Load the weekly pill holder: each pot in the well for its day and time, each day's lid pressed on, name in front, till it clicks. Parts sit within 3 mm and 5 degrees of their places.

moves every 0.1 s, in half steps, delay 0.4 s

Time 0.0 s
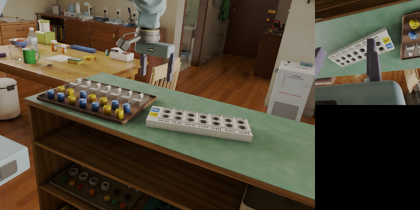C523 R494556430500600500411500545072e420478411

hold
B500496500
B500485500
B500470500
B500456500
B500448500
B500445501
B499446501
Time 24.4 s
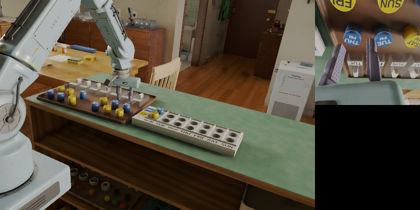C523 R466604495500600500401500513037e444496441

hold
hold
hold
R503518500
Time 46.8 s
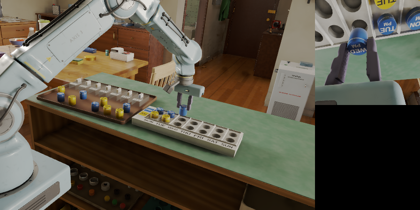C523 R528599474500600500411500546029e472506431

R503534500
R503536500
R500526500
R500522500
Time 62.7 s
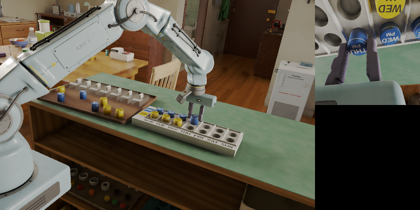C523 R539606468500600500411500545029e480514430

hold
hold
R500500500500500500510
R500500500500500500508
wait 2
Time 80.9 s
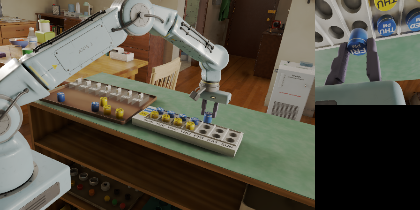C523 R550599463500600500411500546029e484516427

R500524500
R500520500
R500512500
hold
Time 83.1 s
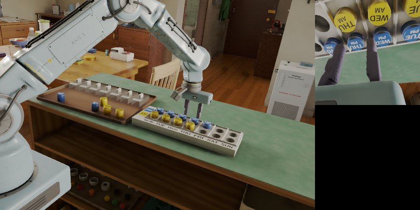C523 R532602467500600500412500548037e475509430

R398500526e436472518
R398500526501502502500e438474514
R399502525501504502500e441478512
R398502526500504500500
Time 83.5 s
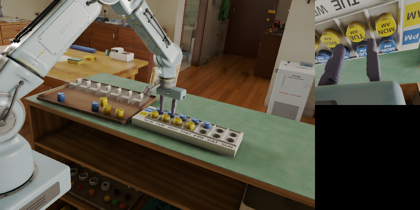C523 R509602472501600500414500550037e462499433

R400506526500504500500
R403510523498504501500
R429512517
R458512510500502500500
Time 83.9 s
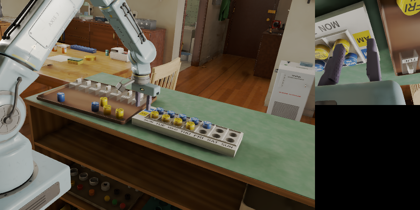C523 R486602477500600500415500553037e448493436

R483510505
R493504501
hold
hold
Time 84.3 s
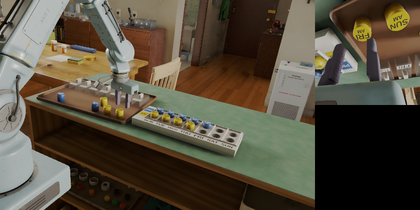C523 R469604481500600500416500555037e437491439

R501514502
R501528502500498500500
R500530500
R503522497500500500489
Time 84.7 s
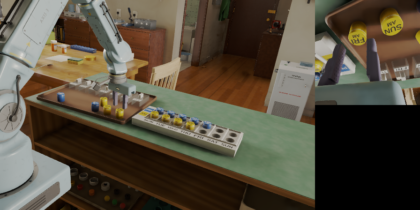C523 R467605481500600500417500555037e436492439

R503512497
R503504497
R502500499
hold
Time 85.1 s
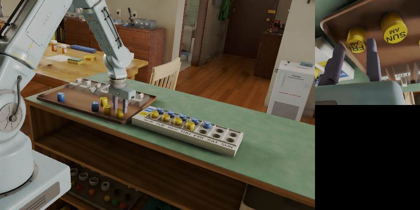C523 R467610481500600500416500554037e437494442

hold
R500500500500500500496
hold
hold
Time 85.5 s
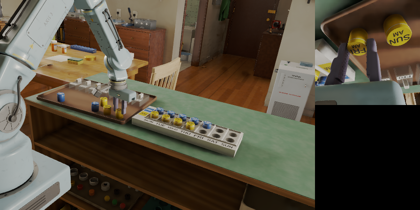C523 R468611481500600500416500555029e438495442

R503484500
R510466496500498500500
R535452485
R563448474500496500500
R583458467
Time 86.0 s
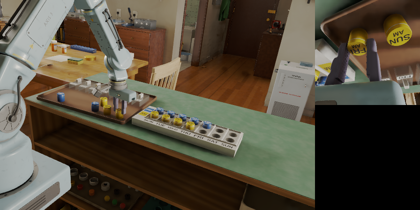C523 R468611481500600500416500555029e438495442

R592472465500498500500
R596486464500496500500
R600492463500496500500
R599498461500496500500
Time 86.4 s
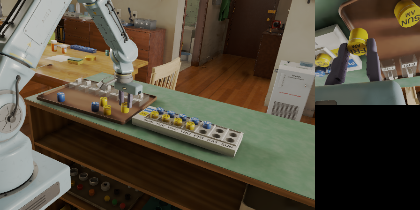C523 R475602478500600500415500553029e440490436

R600500460
R599500461500498500500
R597500463500496500500
R599500461
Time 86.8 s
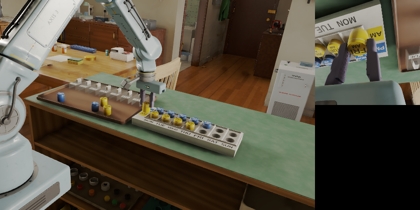C523 R496597471500600500414500551029e451491431

R602500461499498498500
R596502464500496500500
R590502466
R567506473502498499500
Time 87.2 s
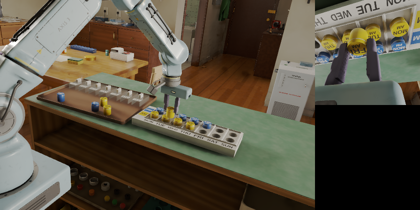C523 R518597463499600500413499549029e464497427

R539510484
R517508493
hold
hold
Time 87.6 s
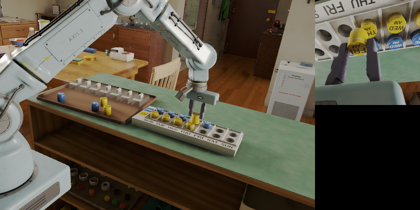C523 R540598455499600500412499547029e477505423

hold
R498516501
R498532501
R498534501
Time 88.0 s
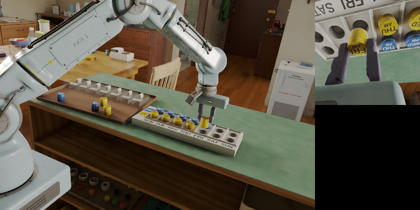C523 R545599453500600500411500546029e481508422

R500528500
R500522500
R500520500
R500512500
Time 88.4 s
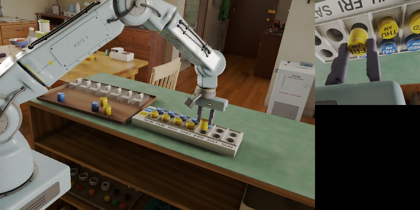C523 R545601453500600500411500546029e482510423

hold
R500500500
hold
R500500500500500500510
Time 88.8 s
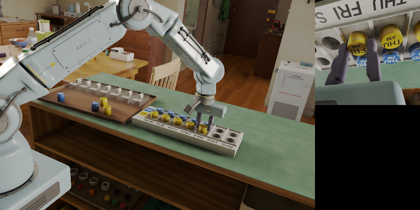C523 R545607453500600500411500546029e483512424

R500500500500500500508
hold
hold
hold
hold
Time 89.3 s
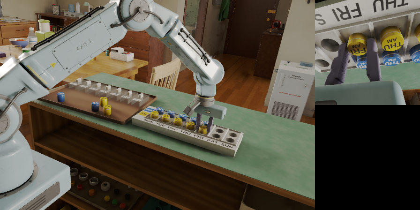C523 R545608453500600500411500546029e484513424

R496484501
R488468505
R456468520500502500500
R423478533
R405490541500504500500e437458528
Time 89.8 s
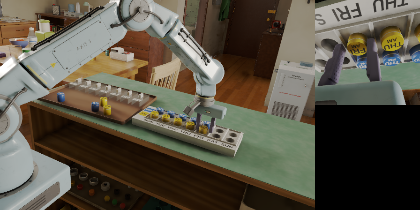C523 R545608453500600500411500546037e484513424

R403498537500506500500
R400502540498506501500
R400502540498504501500
R401504542500504500500
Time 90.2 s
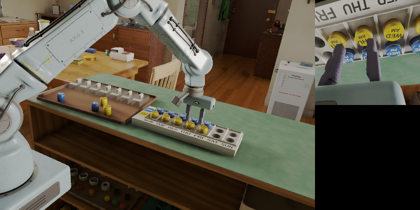C523 R533602458500600501412500547037e476505425

R399504543500504500500
R401504542500504500500
R399502543500506500500
R398502541
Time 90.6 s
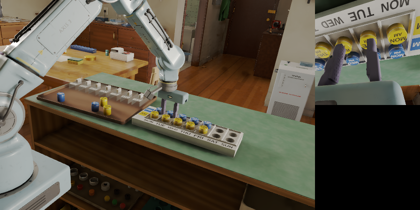C523 R511603466500600500414500551037e463498431

R401504542500504500500
R401504542500506500500
R400504540500506503500
R398502541500504503500
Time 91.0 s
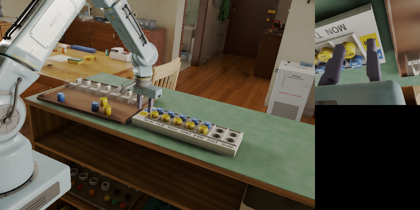C523 R488603475500600500416500554037e449494435

R401502542500504500500
R402502540500504500500
R407504539500504500500
R430502529500504500500
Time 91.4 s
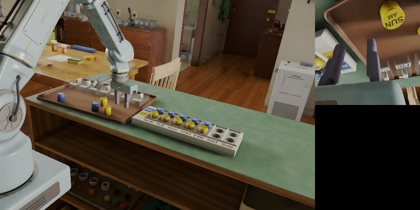C523 R466604484500600500418500557037e436492440

R453502520
R480502507
R494500502
R500500500
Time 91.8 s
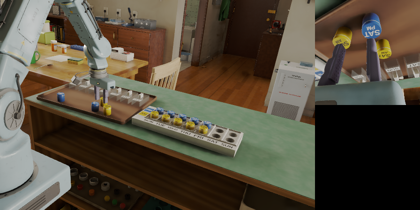C523 R445605492500600500420500560037e423492444

hold
hold
hold
R500516500
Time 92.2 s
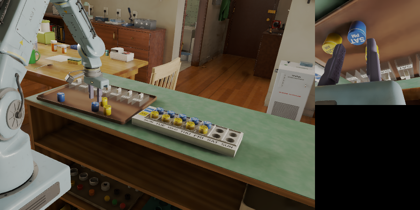C523 R441605494500600500420500561037e419493445

R502530499
R503530497
R503520497500500500489
R503510497
R503504497
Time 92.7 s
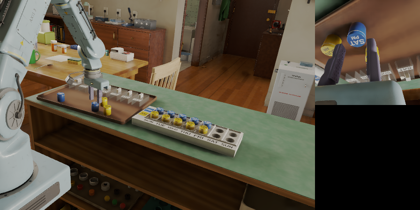C523 R441607493500600500420500560037e419493445

hold
hold
R503502500500500500496
hold
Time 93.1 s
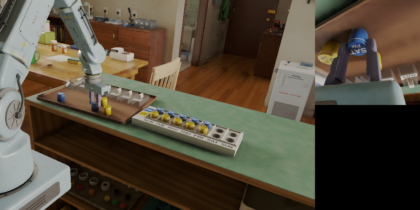C523 R441611493500600500420500560029e420496448

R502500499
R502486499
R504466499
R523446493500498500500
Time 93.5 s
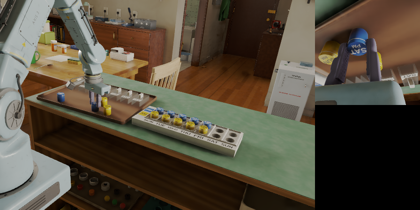C523 R442611493500600500420500560029e421496448

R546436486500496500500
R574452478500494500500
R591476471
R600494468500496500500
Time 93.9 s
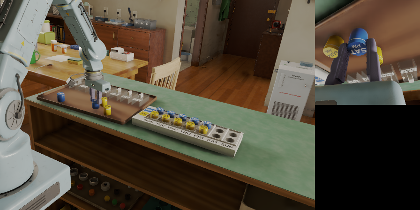C523 R443606492500600500420500560029e420494446

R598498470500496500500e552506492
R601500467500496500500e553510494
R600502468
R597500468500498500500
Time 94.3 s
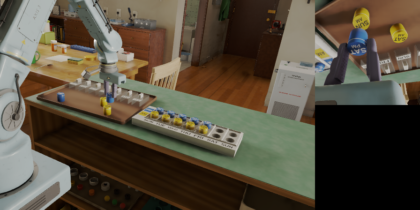C523 R460597487500600500418500558030e428489439

R600500468500496500500
R600500468502496499500
R600500468500496497500
R597500468499496498500
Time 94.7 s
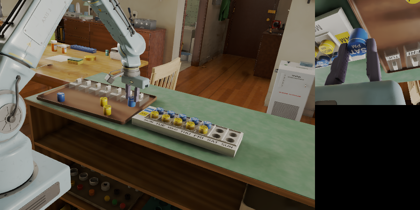C523 R482597481500600500417500555029e440491437

R601500467500496500500
R600500468
R597500468500496500500
R597500468
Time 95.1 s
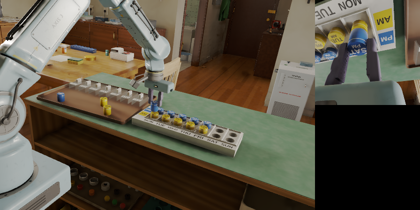C523 R504597474500600500415500552029e453495434

R600502468500496500500
R600500468
R600500468502496499500
R597500468500496497500
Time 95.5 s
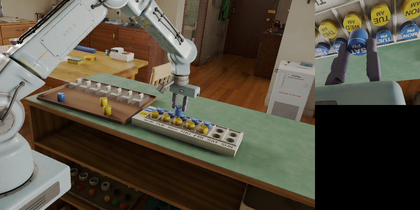C523 R526597468500600500413500550029e467501431

R588502470
R567506479500498500500
R539510487
R517508495
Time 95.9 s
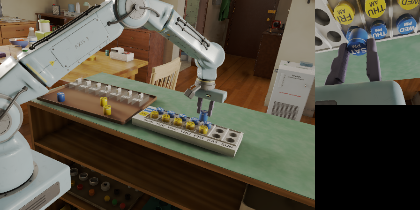C523 R548597461500600500412500547029e480512427

hold
hold
hold
R498518501
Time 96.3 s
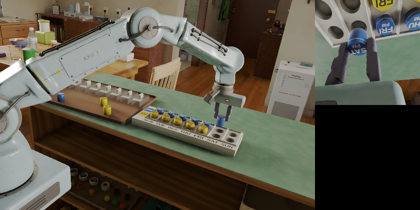C523 R561599457500600500411500546029e490523424

R498534501
R498536501
R500526500
R500524500
R500522500
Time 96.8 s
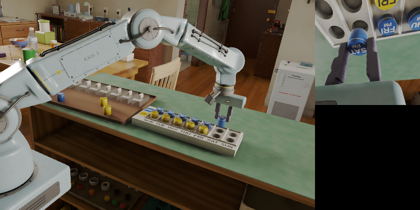C523 R561600457500600500411500546029e491524425

R500512500
hold
hold
R500500500500498500510
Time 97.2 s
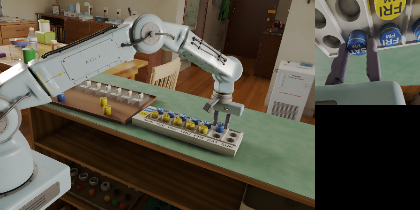C523 R561607457500600500411500546029e492527425

R500500500500498500508
R500500500500500500500
hold
hold
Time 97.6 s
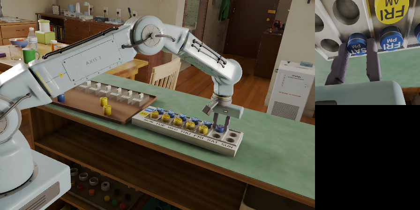C523 R561609457500600500411500546029e492528425

hold
R498484501
R488468505500502500500
R458466518500504500500
R425478536500504500500
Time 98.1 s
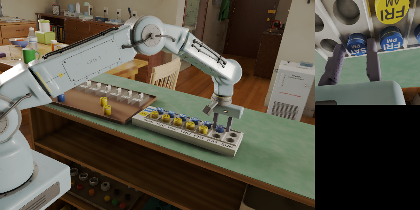C523 R561609457500600500411500546037e492528425

R408490546500506500500
R402498546500508500500e435450535
R402502546500508500500
R399502549500508500500
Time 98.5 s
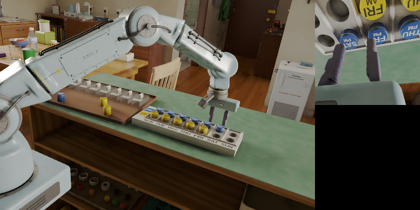C523 R555603460500600500412500548037e489522426

R400502547498508501500
R400504547498506501500
R402504546500506500500
R400502547500508500500
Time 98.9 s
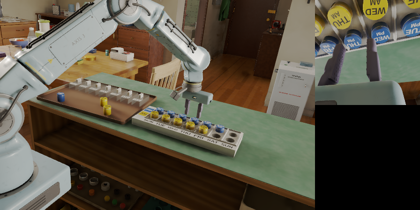C523 R533602470500600500415500552037e475511433

R402502546500508500500
R400504547500508500500
R402504546501508502500
R400502547501508502500
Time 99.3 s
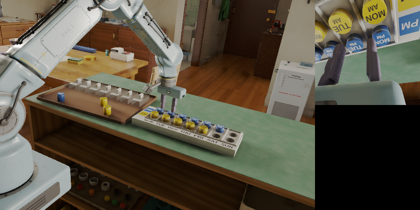C523 R511603480500600500418500557037e461504439

R400502547498508501500
R399504549498506501500
R402504546500506500500
R402502546500508500500
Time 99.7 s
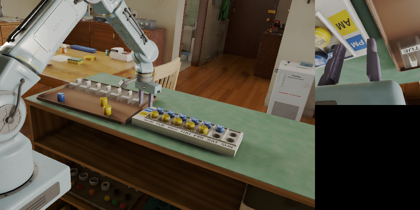C523 R489604490500600501422500562037e448500444

R400502547500508500500
R406504545500506500500
R431502531500506500500
R455502521
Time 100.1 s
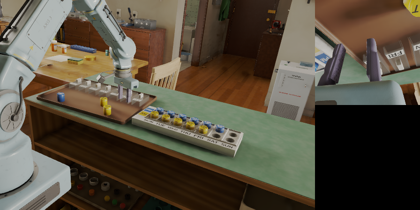C523 R467604499500600500425500567037e434499448

R479500510
hold
hold
R501500502
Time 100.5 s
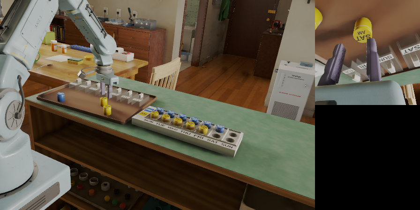C523 R449605507501600500429501570037e422501452

hold
R500508500
R500522500e496512511
R502530499500502500500
R503526497
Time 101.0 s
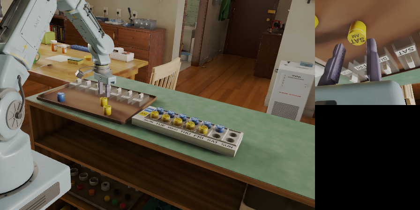C523 R447605508500600500429500570037e420501453

R505516496500500500489
R503508497
hold
hold
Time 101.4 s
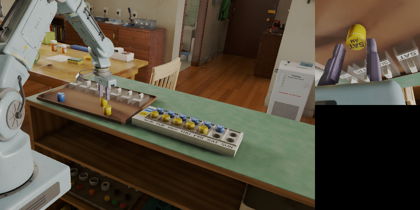C523 R447609508500600500429500571037e420503455

hold
R500500500500500500496
hold
hold
